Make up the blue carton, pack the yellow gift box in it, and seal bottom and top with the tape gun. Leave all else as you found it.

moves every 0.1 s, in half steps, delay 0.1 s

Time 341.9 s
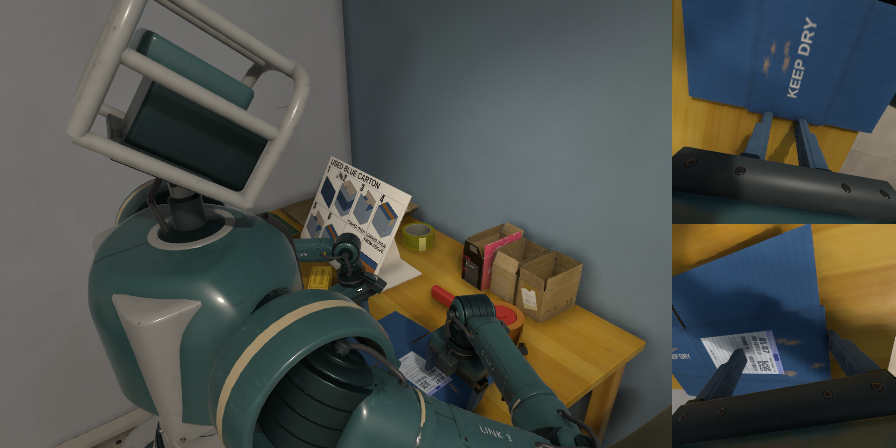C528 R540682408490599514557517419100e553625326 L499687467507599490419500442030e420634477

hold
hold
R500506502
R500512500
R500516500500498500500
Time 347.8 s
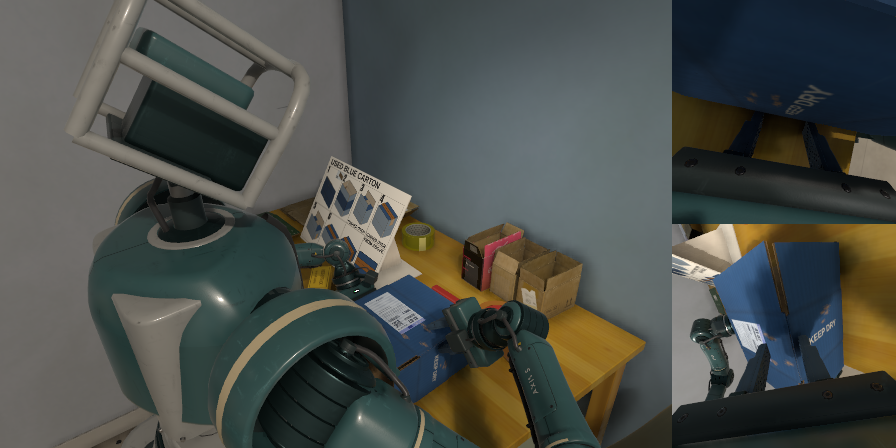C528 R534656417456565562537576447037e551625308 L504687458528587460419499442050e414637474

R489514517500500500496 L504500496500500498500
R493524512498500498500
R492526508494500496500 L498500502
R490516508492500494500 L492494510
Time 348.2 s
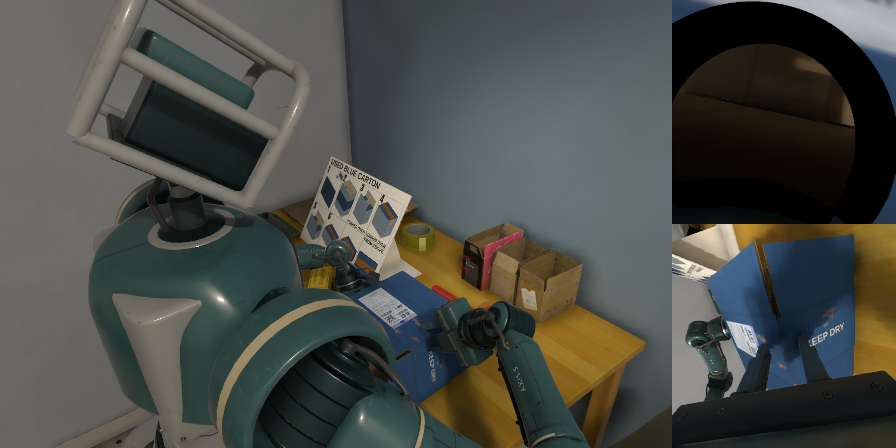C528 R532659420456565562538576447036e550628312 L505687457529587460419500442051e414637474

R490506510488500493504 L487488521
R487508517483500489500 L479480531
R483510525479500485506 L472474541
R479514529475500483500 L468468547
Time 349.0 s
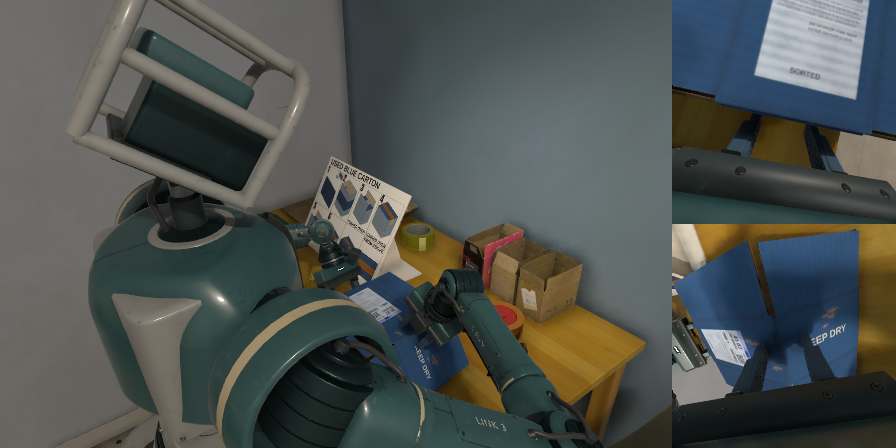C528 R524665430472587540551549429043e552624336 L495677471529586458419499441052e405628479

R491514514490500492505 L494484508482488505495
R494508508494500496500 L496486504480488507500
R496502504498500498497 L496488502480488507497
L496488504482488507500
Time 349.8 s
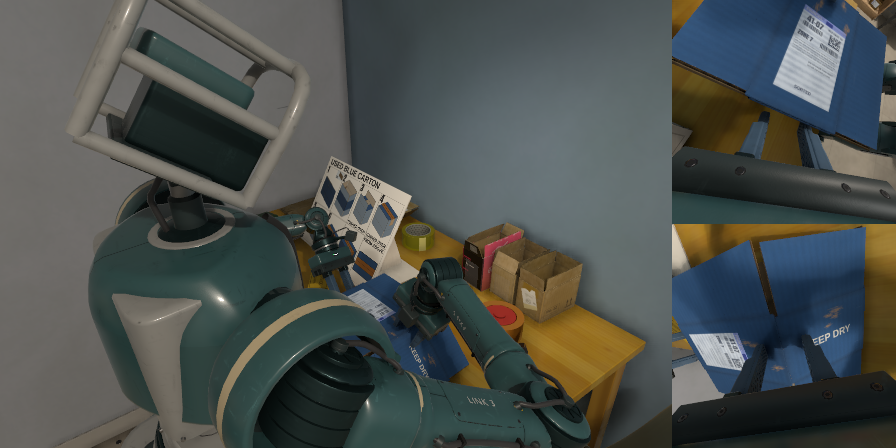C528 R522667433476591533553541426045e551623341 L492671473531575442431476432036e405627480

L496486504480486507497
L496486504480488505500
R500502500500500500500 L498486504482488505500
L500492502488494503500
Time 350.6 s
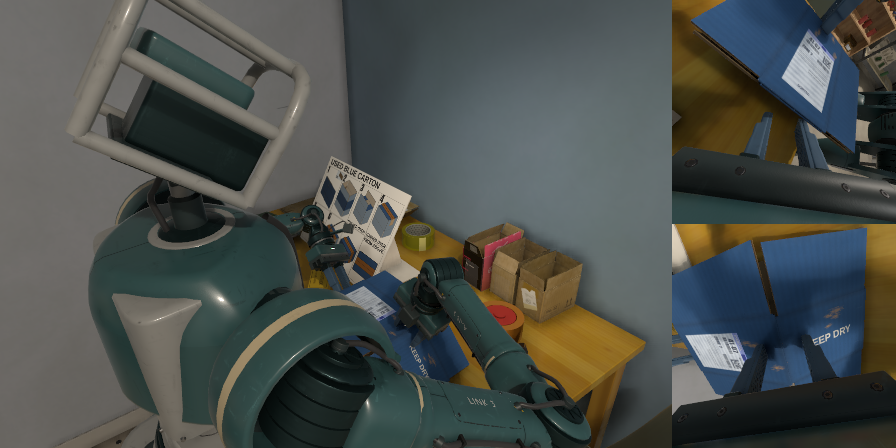C528 R523667433476591534553542426045e551623341 L491667475535565432442458430030e404628480

hold
R511486481508500506500
R522472465519500513500
R530472457521500515500
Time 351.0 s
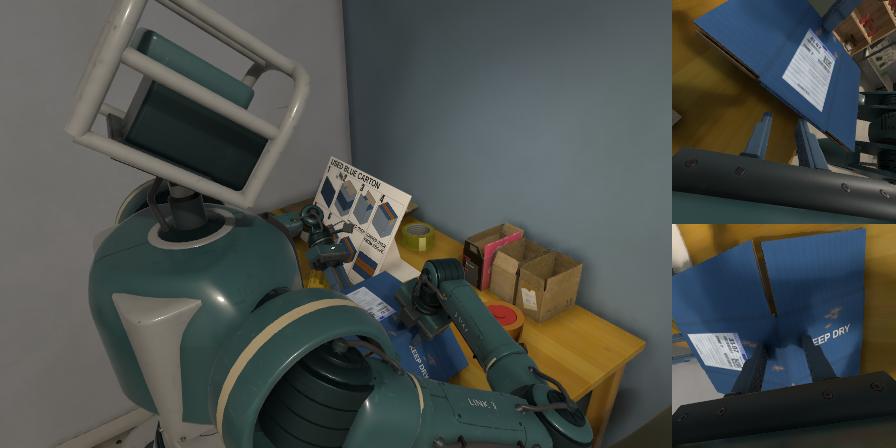C528 R523666431474590536552544427045e552623338 L491667475535565432442458430030e404628480

R532476457517500511500
R534482454508500506500
R532490455 L500502498498498502500
R532498457498500498500 L506498492484490505500
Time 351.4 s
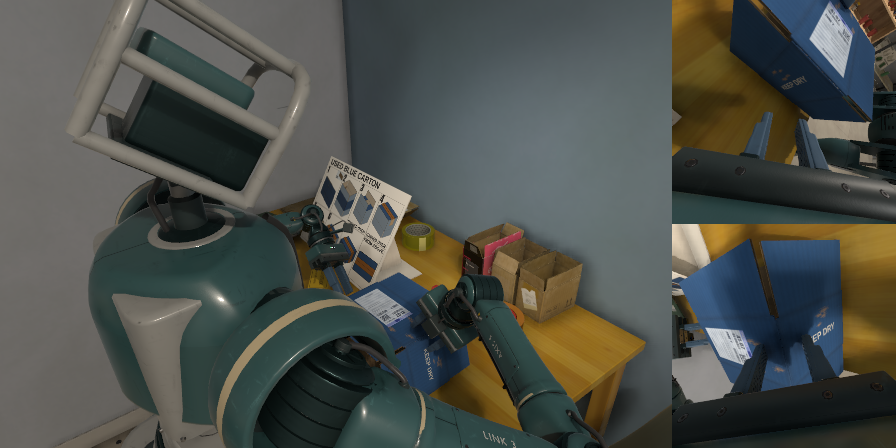C528 R531660420467582547548557433045e554623319 L491667475535565432442458430030e404628480

R532502457494500496500 L511496483470482509500
R534496454492500494500 L513496479464478512500
R536486450 L515494479462476512500
R538478448508504504500e499474432 L515492479464476510500
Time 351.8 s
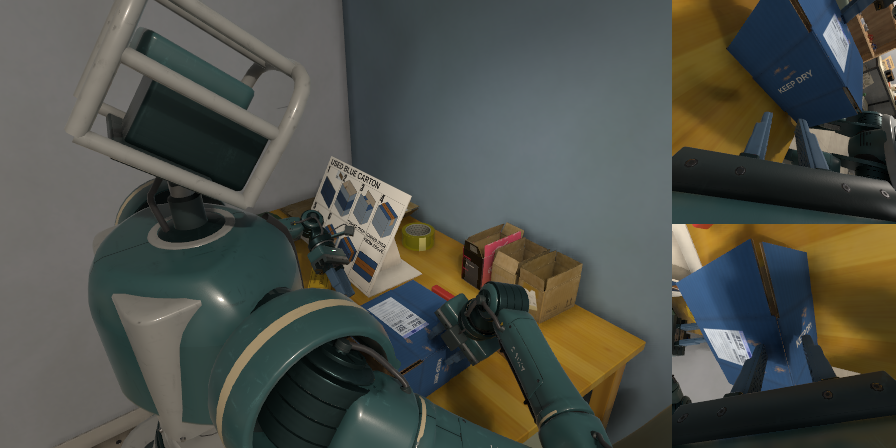C528 R539659410469585544549553431045e555619310 L494666471540551424455439435030e405631477

R540480448523506513500 L513494479464476510500
R536484452535508518500 L513494481464476512500
R530490461541510520496 L515494483464476512500
R519500473541510522500 L515494483462476510500
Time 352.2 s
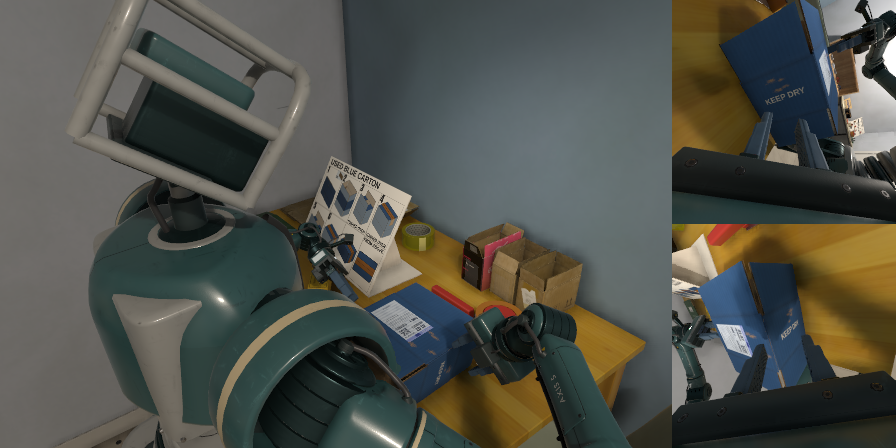C528 R546655401465574557541567439045e552616295 L496665467550536421470422445030e403634475

R505512488541510522496 L515494483464476510500
R498520498541510520500 L515496483464478512500
R494524502541512520496 L515496483464478510500e487522471
R492524502541512522500 L513496485464476510500e485522469
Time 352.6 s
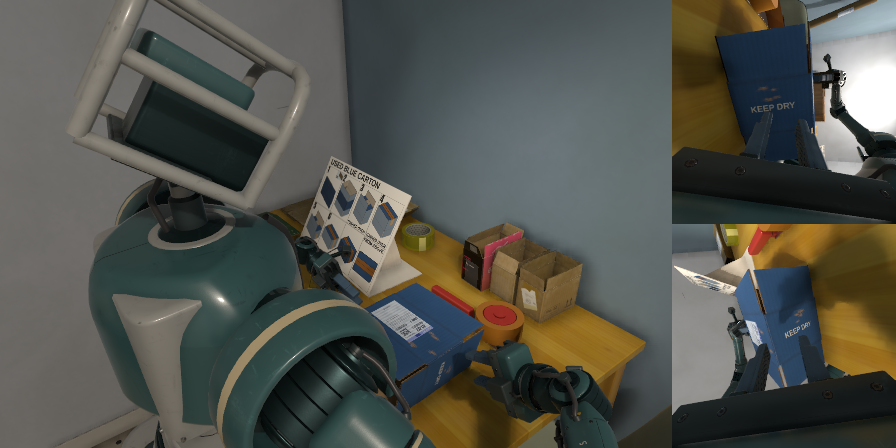C528 R547657397460546579524589461038e543621284 L500663463561519423485407465030e401638470

R492524502541510522496 L513494485462476512500
R492524500541510522500 L513496485464476512500
R492522500539510520500 L513496487466478509500
R494514500525506511500 L508498492478486505500
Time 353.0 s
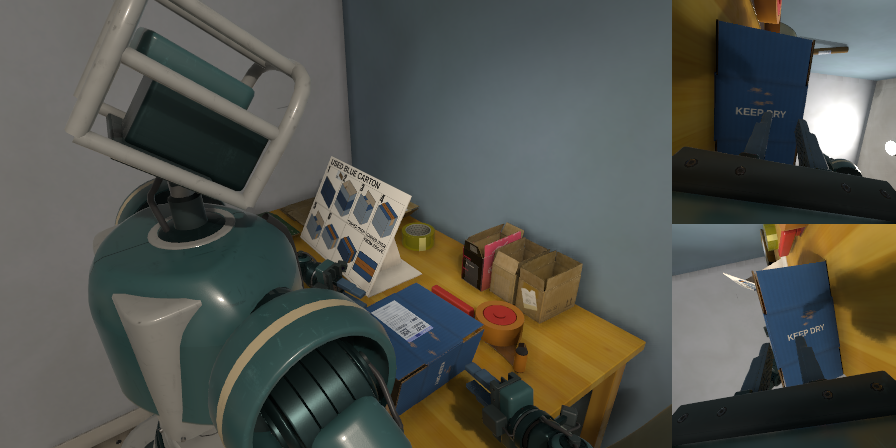C528 R546662397462512592505599489030e531635284 L503662460574505432498400491030e397642464

R498504500
L500500500500500500500
R500500500500500500500
R498500502 L502500498
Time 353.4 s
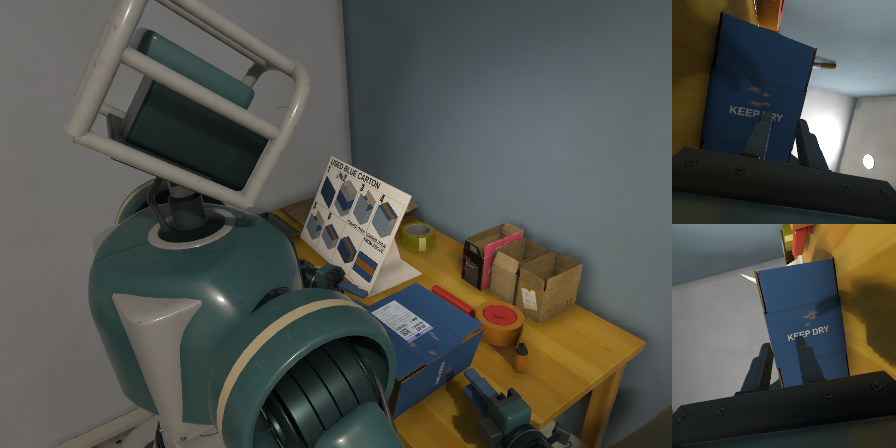C528 R545664397465500594500600500030e526640286 L504662459577500437500400500030e396643461

R489500515500502500500 L512500491500504500500
R477500527500504500500 L521500485500506500500
R475500529 L516500489
R479500525500502500500 L506500496
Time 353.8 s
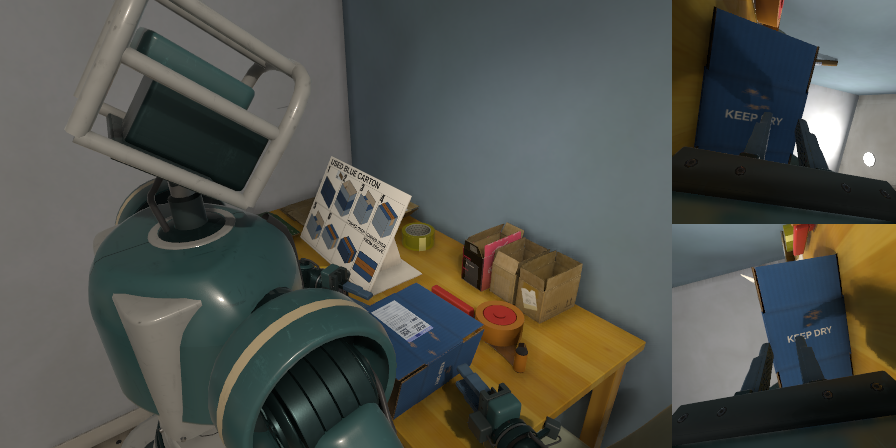C528 R541664402467500594500600500030e524642288 L507662457576500435500400500030e399644462

R485500521 L504500494
R489500517 L507500488
R491500514 L511500485
R491500514 L511500485
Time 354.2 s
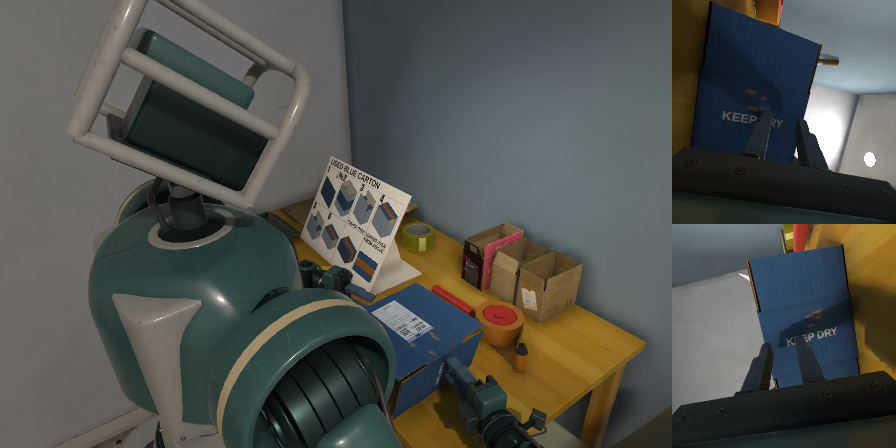C528 R539664405467500594500600500030e524643289 L508662455576500435501400500030e399644461

R491500514 L509500486
R491500512 L509500486
hold
R494504506498500500500
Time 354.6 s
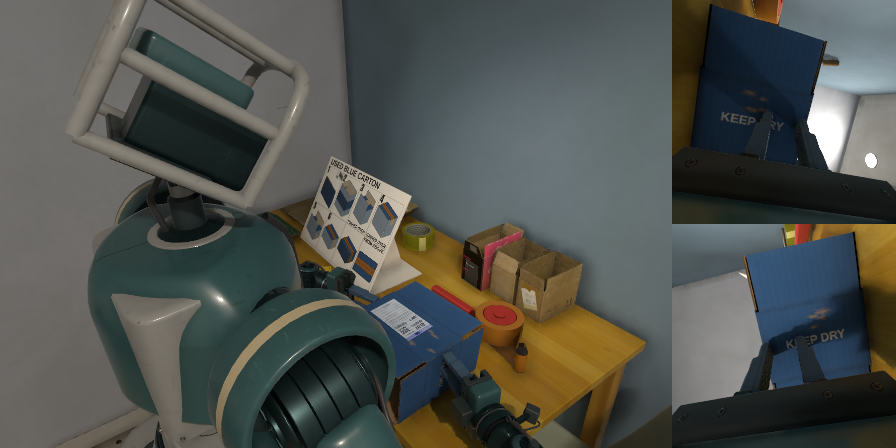C528 R537663408467499594500600501030e524644291 L510662453576500435500400500030e400645461

R496504504 L504502492
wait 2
R496502504 L504500490
R494500506 L504498490
R494494506 L504492490
R492486506 L506484492
R494482508494500508500 L506482494494502506500
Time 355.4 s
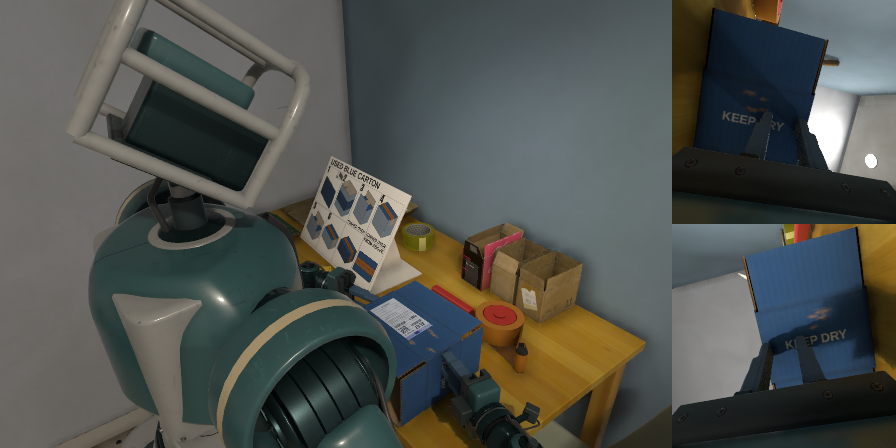C528 R537663408468500595500600500030e524643290 L510661453576501435501400500030e399644461

R496482510491500516500 L508482496489502515500
R497476514487498521500 L510478498487500519500
R499470514485498523500 L510470500485500521500
R499468516483498525500 L510468500481502525500
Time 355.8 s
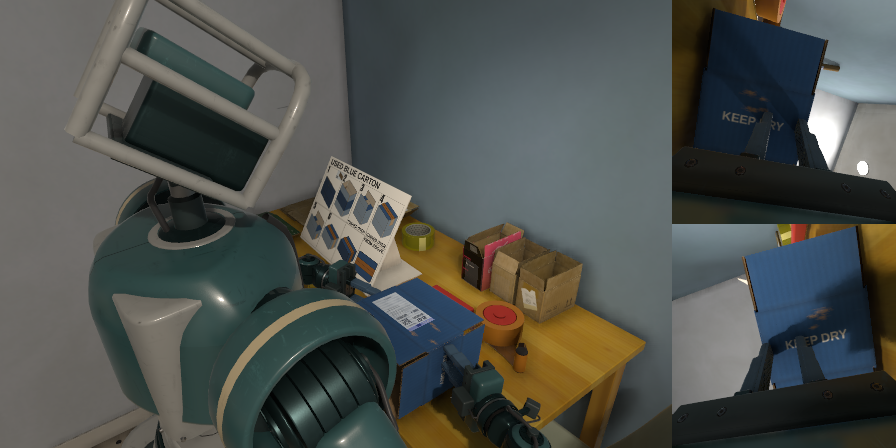C528 R538658409467504594488599492030e530639289 L511656454576504435512401508030e399640466

R499468516481500529500 L510468500479502527500
R499470516481500531500 L510470502479500529500
R499472518479498533500 L510472502477502531500
R501474518477498533500 L512476503475502531500
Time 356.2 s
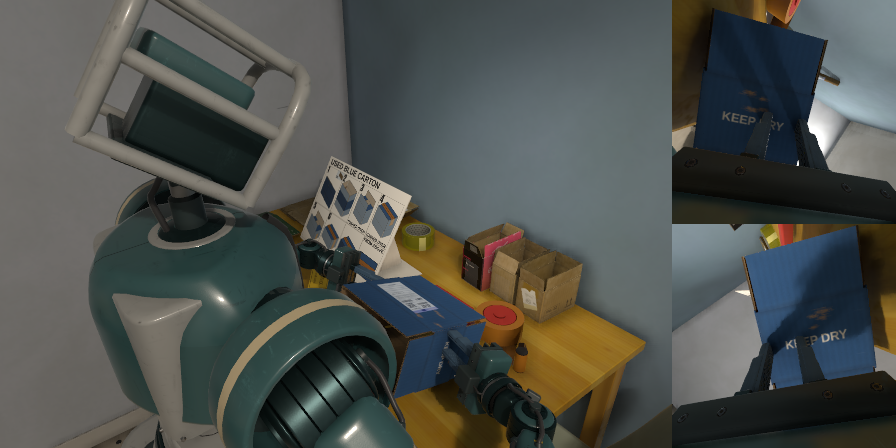C528 R539653411467509594470593480030e536633289 L512650456575510434530407520030e399635472

R501478518478500535500 L514480503475500533500
R501484518478500535500 L512486503476500535500
R501488520478500535500 L512490503476500535500
R501494520476500535500 L512496503476500535500
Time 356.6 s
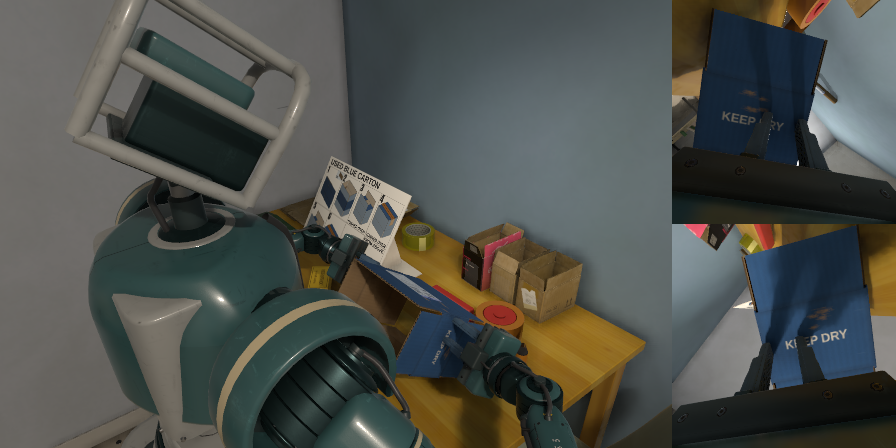C528 R541648414463517591448578465030e544625291 L514646458571517432552422535030e402629478

R501500518476502535500 L512500501476500535500
R501506518476502535500 L512504501478498535500
R501510520474502535500 L512510503478498537500
R501514520473502533500 L512514503480498535500
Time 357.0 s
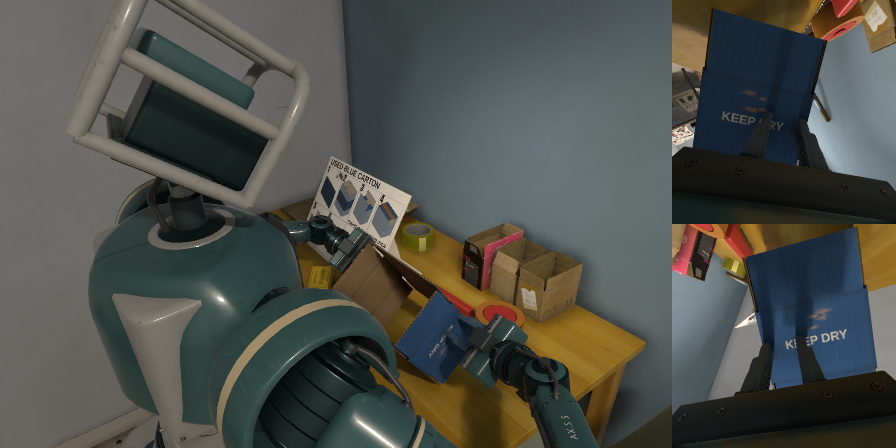C528 R543649416459524588430555453030e550620296 L516646461566524429570446547030e407625482

R501516518475500531500 L512518501479498533500
R501520518477500529500 L512522499481498533500
R501524518479502527500 L510526500483500531500
R499526516481502525500 L510528500483500527500
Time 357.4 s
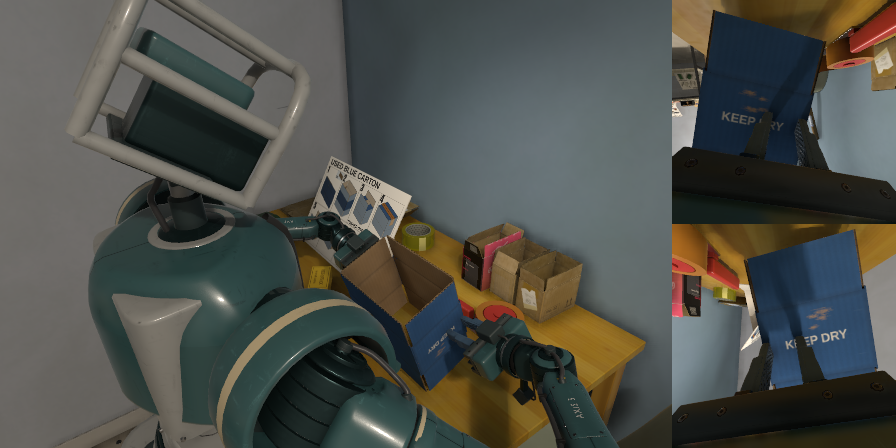C528 R545652419454531583421528446030e554617302 L518650464561531427580473554030e412623484

R499526516481500523500 L510528498485500525500
R497524514483500521500 L510524498487500523500
R497520514487500519500 L510522498489500519500
R495520512 L508520494492500510500
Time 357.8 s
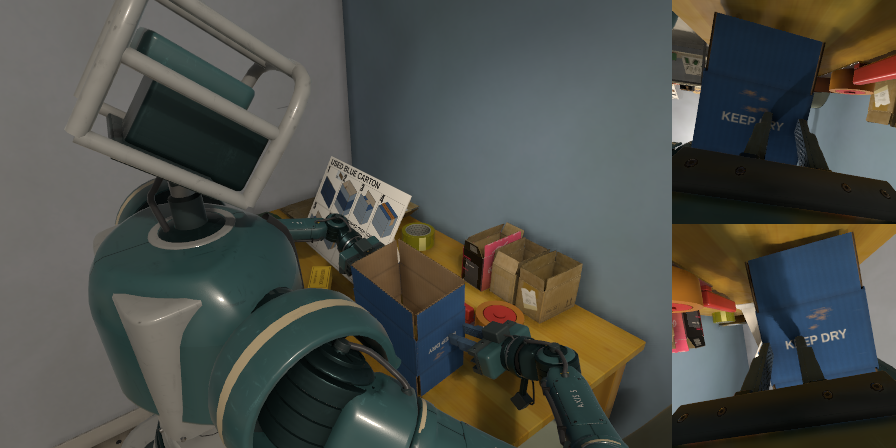C528 R546659420449534579417504444030e555617309 L519657466554534423583496556030e420624484

R494516508498500504500 L506518492496500504500
R492512506 L504512490
R492506508 L506506490
L506502490
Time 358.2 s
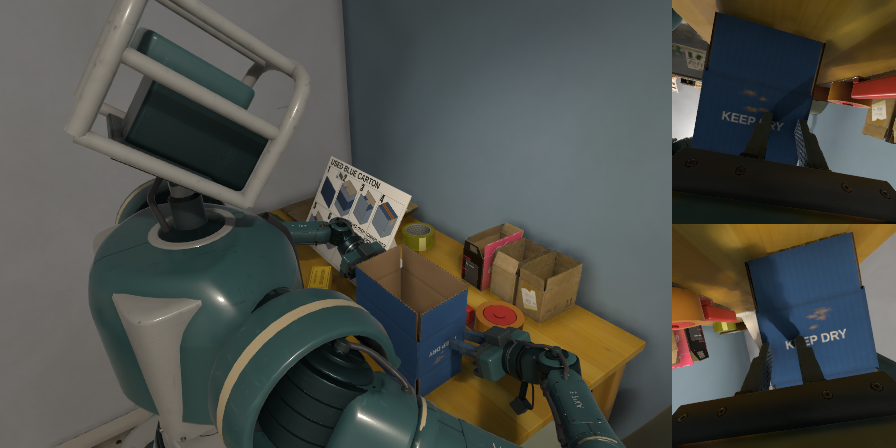C528 R547662421448534578417500444030e555618310 L519660466552535422583501556030e421625484

hold
hold
R502500492 L494498504
R511498477500498498493 L485496519502502498492
R513490469501488482500 L477488525516512491500
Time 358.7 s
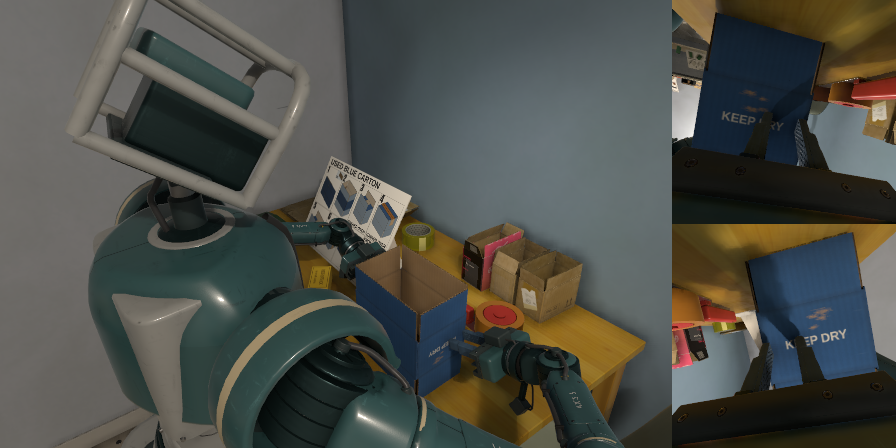C528 R546662420447534578417500444030e555619309 L518660466552534422583501556030e421625484

R507478470505474466489 L475478517529526485484
R501472472504468458500 L474474511537534480500
R499472474504466454493 L476472509541536478494
R497472476504464454500 L478470507541536478500
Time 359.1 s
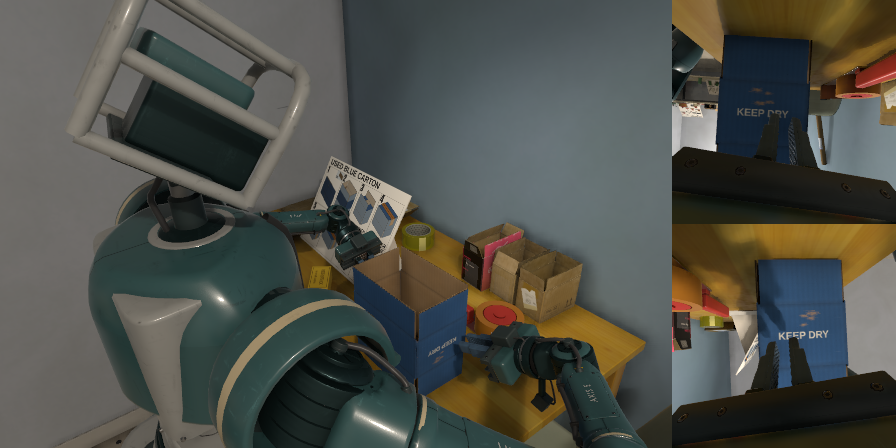C528 R548658414444544570429518432014e557613307 L513656470543544422590482540014e420620486

R497472478502464454494 L478470505541536480494
R495472482502464454500 L482472503541536480500
R493472486504464454500 L486472501541536478500
R492474490504466454500 L490474496539536478500
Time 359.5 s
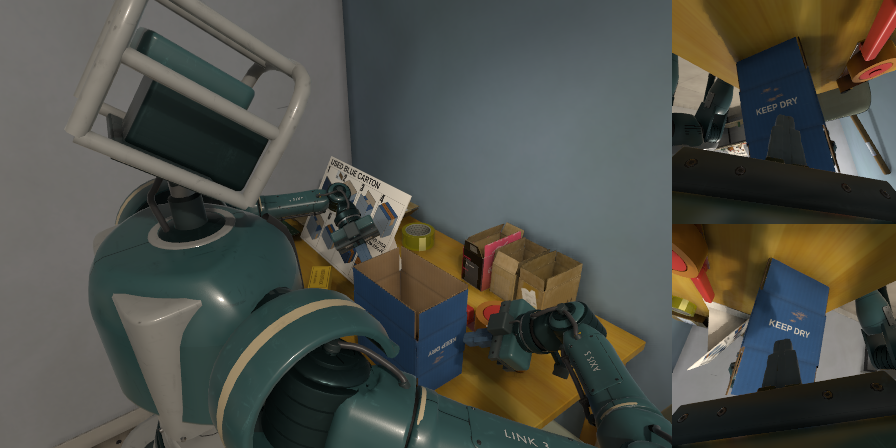C528 R548651409446565554466542416000e560602307 L508649472530565430591458500000e419613490

R490474496504466454500 L494474492539536480500
R488476501504464456500 L498474490541534480500
R488476503504464456500 L499474488541534478500
R488474505504466454500 L501474486539536478500
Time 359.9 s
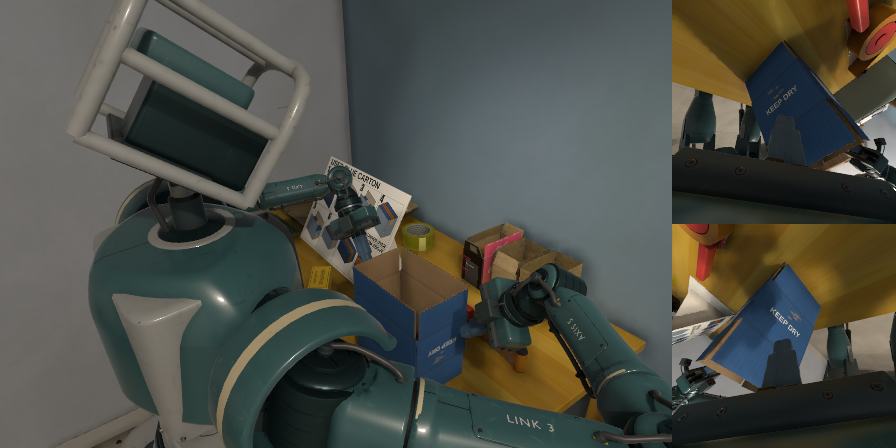C528 R546646408457578545501550414000e562597309 L507644470525579443580451467000e419609491

R488474507504466454500 L501474486539536478500
R488476507504464454500 L501474488541536478500
R488476507502466458500 L502474490537532480500
R494484504503480474500 L502484492524520489500
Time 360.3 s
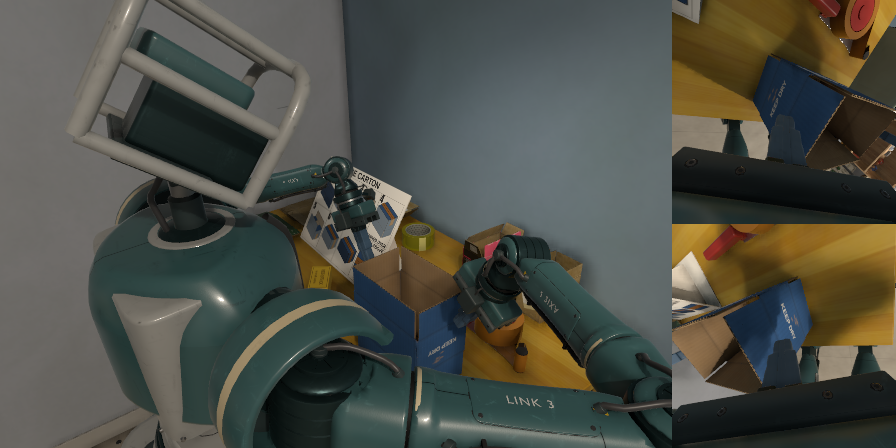C528 R543640409478590538546544423000e564589314 L507637467527590466555456428000e419605492

hold
R500500500500500500500
L500500500498500500500
hold
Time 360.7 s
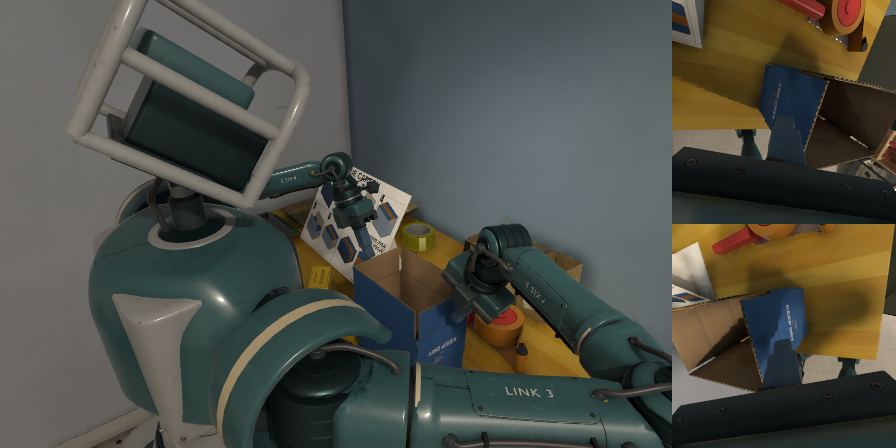C528 R543638410483591537554541426000e564589315 L507636467528591470549460423000e420604493

R498500502 L502500498
R489500513 L506502490
R477500523 L511500479
R477500525500502500500 L513500475
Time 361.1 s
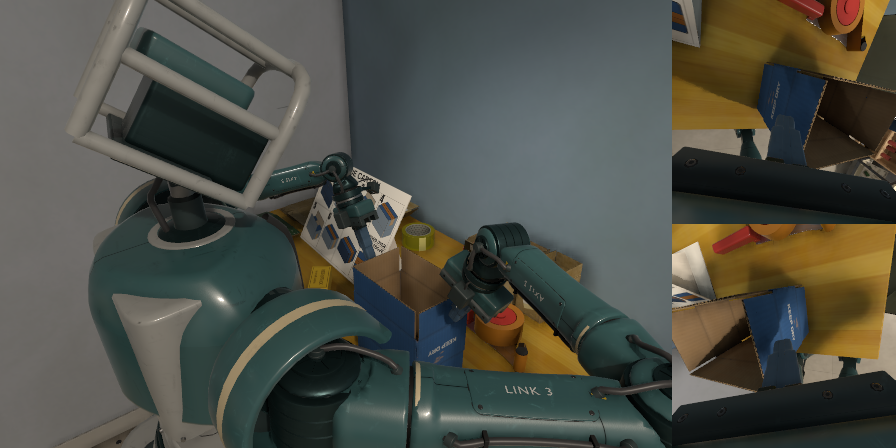C528 R541638412482591537554541426000e564589318 L508636465528591470549460423000e421605492

R485502523498502498500 L515500477502502500500
R487502525 L517502479502502502500
R485506527496500498500 L519504477502500502500
R485510529496500498500 L521510475504498502500
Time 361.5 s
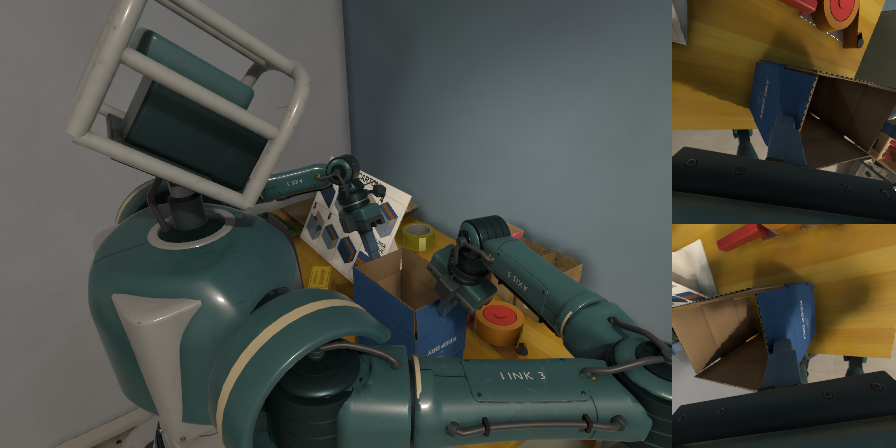C528 R538638416484592537553539425000e564589323 L511636461527592471549461422000e425606492

R485516529496500496500 L521516473504500502500
R487522527496500496500 L521522473504500504500
R487526527496500498500 L519526475504500504500
R479526533496500498500 L525526469504500502500
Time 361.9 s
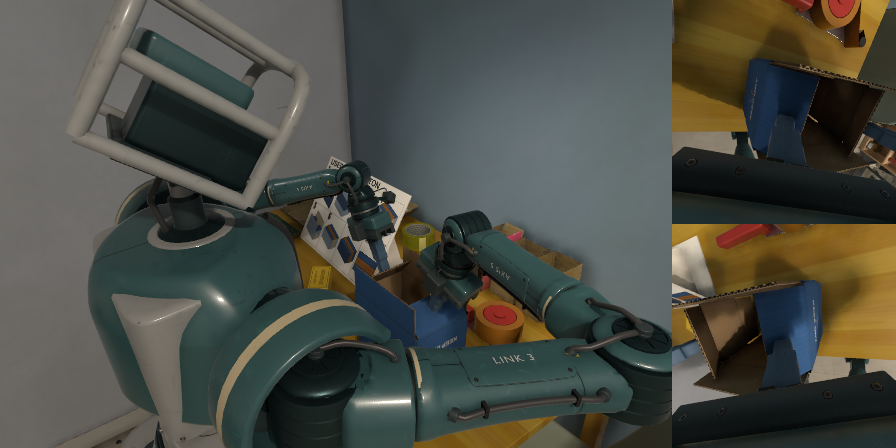C528 R534642423486594533554535423000e564590334 L516640455524594475550465421000e434608490

R474524539496500496500 L528524461504500502500
R481528531496500496500 L521528469504498504500
R491534516494502496500 L509534484506498506500
R498538502490502492500 L502540496510500506500
